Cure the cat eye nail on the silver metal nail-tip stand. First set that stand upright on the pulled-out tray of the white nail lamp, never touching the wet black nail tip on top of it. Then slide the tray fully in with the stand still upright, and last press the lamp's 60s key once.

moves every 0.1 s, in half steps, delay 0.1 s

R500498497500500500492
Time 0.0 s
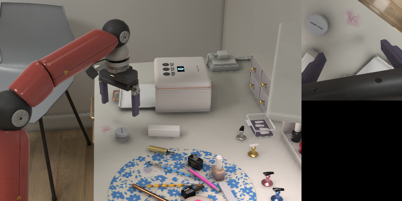C530 R479679547500600500422500563110e419645490

R509490495503500500500
R526476489506500495474
R551462479512500491500
R578452471517498488460
R596454463519498485466
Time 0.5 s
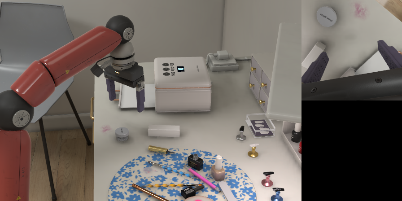C530 R486673544504600505422500563092e420645490

R606462460521498483462
R609474460521498483500
R610484458521498483485
R610492458521498483500
R611498457522498484500
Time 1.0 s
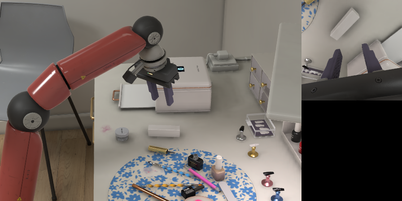C530 R513666535517596523421500561041e429647491

R610502458522498484500
R610506458521500483500
R609512460521500483500
R607520459521500483500
R600526461521498483500
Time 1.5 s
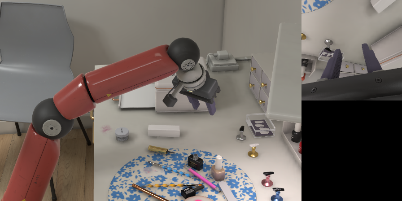C530 R541668524529587540420499560041e443651490

R590530465519498485500
R571530474515500487500
R546524482512500491500
R520512493506500495500
hold
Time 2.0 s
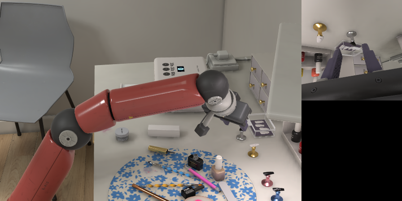C530 R560675517537577552419499559041e455656486

hold
R497498500
R498498499
hold
R499500502500502500503
R500510510500506500500
R504520521500514500505
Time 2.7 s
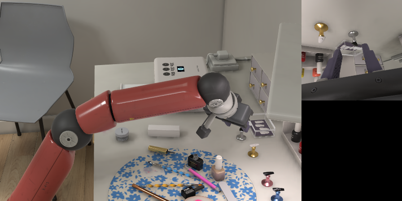C530 R561676517538577552419500559044e455657486

R510532530500522500500
R513542535498524499500
R519546535498516499500
R521540529501508498500
R517532518
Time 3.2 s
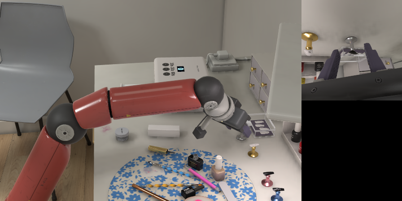C530 R564685525545577545429500571049e452655491

R507520510500502500500
R502508504
hold
hold
hold
hold
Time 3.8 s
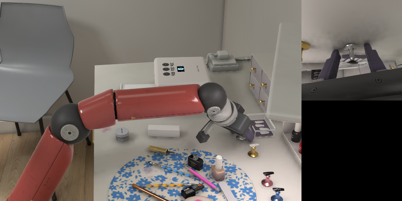C530 R566690527546577544431500572049e453656492

hold
R497496498
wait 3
R497498500500500500473
hold
hold
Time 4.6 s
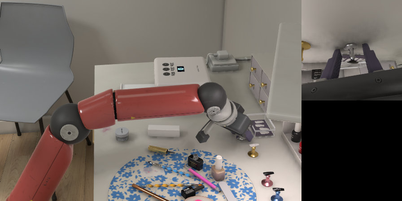C530 R566690527546577544431500572035e453656492

hold
R498494499
R494484498
R488470493
R479454491
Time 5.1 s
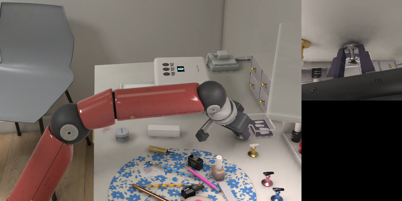C530 R566688527546577544431500572026e453656492

R476448489
R479456491
R485472493
R492486497
hold
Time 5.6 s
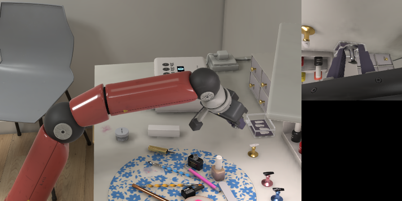C530 R561679525546577544431500572026e450654491

hold
hold
R486488509501504498500
R471476521501508498500
R449460537500514500500
R433452547500518500500
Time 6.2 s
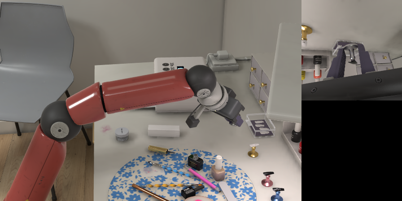C530 R559677527548576544433500574026e447653491

R423450554500522500500
R420452555500522500500
R419458556500522500500
R418462558500522500500
R418464558500522500500
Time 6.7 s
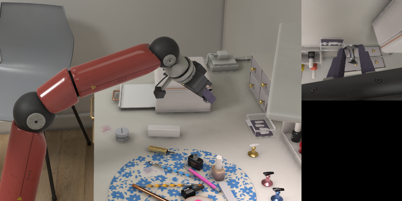C530 R541665540555576534447500585026e431648492

R418468558500522500500
R417472559502522501500
R415476561502522501500
R417484562500522500500
R419492564500522500500
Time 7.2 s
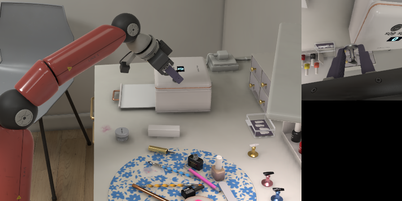C530 R520658556560576523465500594026e421646492

R420504565502522501500
R422514566502522501500
R427528565500522500500
R434542566499522502500
R448554558499522502500
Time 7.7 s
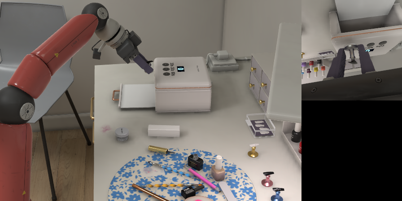C530 R499660573564576510484500599026e419647498

R458556548502518501500
R473544532502512501500
R484528518502508501500
R495512506
R499504502500502500500
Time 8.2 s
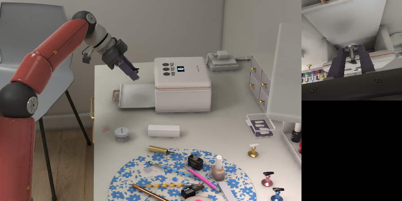C530 R490671585564577501498500600026e419649506

hold
hold
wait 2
R502498497
R504498495
hold
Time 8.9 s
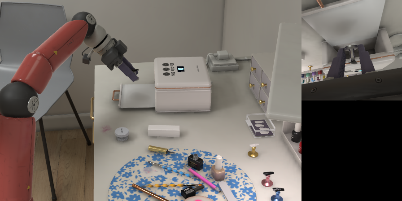C530 R490672585564577501499500600026e419649507

hold
R500498497
hold
R501504498
R506518499
R510536497
R514550498500498500500
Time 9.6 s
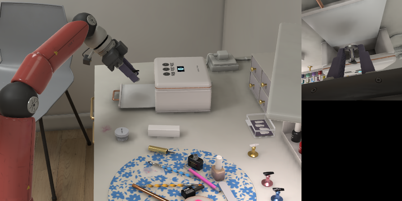C530 R490674585564577501499500600026e419649506

R511552499
R507546498
R501532498
R500520497
R500512497
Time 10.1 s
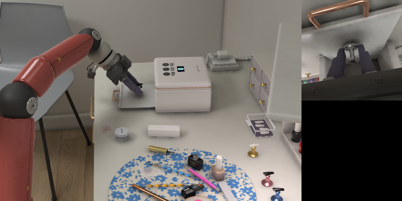C530 R493686585564577501498501600026e419648505

hold
hold
hold
R501500498500500500524
hold
hold
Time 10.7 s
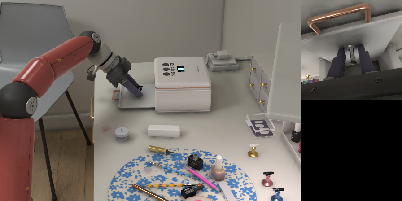C530 R493687585564576501498500600026e418648505

hold
hold
hold
R492492497
R480480497500500503500
R452470496500500510500
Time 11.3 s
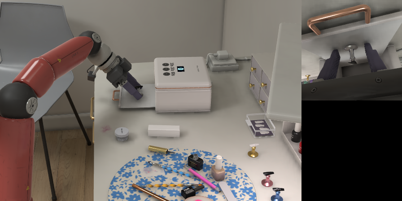C530 R492687585564577501498501600050e418648505

R422468496501500521500
R405478495500500530493
R405494495499500534500
R424514494498500536472
R444530497500500533500
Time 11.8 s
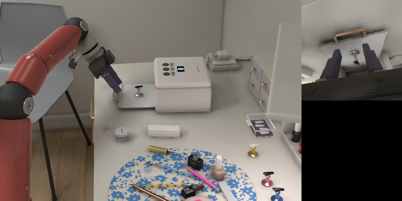C530 R474682584549587501498500600043e416647503

R467536497501500526471
R484536498499500517500
R497524498
R501512498
hold
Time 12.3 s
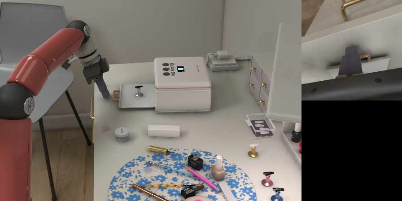C530 R466689584531595501497500600000e417648503

hold
hold
R510498497
R521498499
R533498500
R543498500
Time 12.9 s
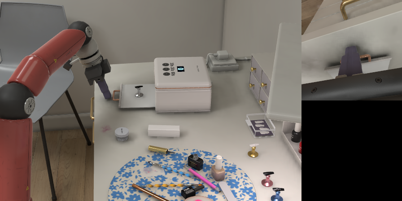C530 R467690584531595501498500600000e417648503

R551498499
R557498498
R560498501
R560498501
R560500501
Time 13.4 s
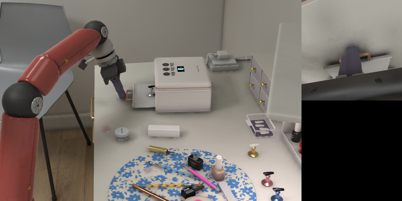C530 R480690585531595501498500600000e422650508

R558498499
R550498498
R540498498
R527498498
R518498499
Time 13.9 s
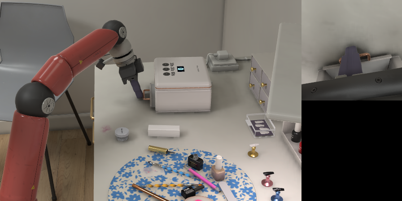C530 R493690585531595501497500600000e428653513

hold
R504498498
hold
hold
R497480498
R491456496501500496500
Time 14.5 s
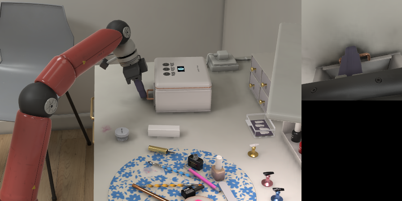C530 R496690585531595501497500600000e429653514

R493428490502500484500
R498410483502500471500
R505402481501500463500
R513404480501500463500
R537414478501500466500
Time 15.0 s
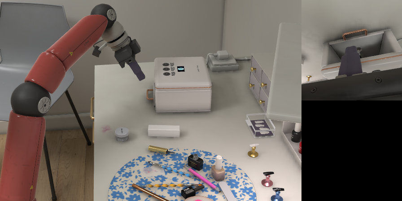C530 R495670582550587501497500600000e425651512

R562428475500500470500
R587458479500500480500
R595488482
R571518489
R538532494
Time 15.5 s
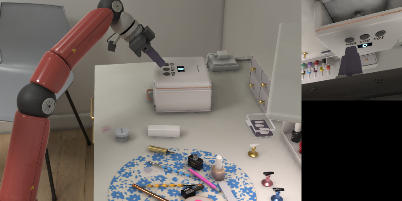C530 R513659577564577501497500600000e428653513

R511530496
R504522495
R500512497
hold
hold
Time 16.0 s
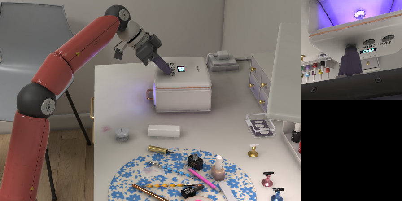C530 R516664577564576502497500600000e429652512

R500486497
R495470494500500500529
R475456473
R451452452500500500540
R437450437500500500540
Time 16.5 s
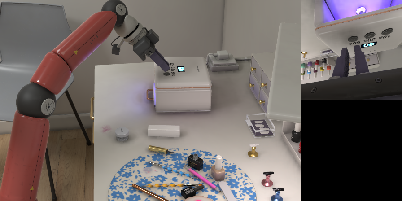C530 R513659574565576502497500600020e428652511

R436456436500500500540
R442462441500500500540
R448468450502500501534
R465478463
R478486476
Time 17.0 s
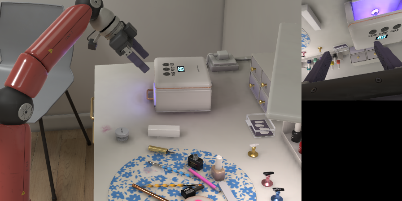C530 R498649560565576502497500600090e418646496

R491492488
R496496495
hold
hold
hold
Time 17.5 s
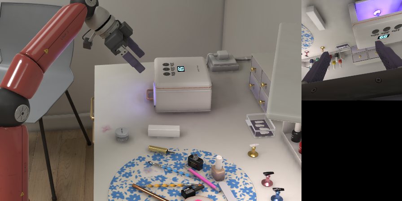C530 R496647558564576502497500600090e417646493

hold
hold
hold
hold
hold
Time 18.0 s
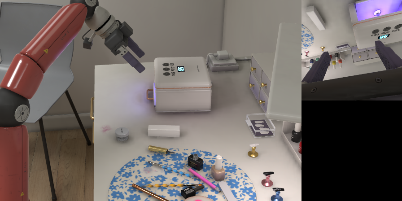C530 R496647558564576502497500600090e417646493

hold
hold
hold
hold
hold
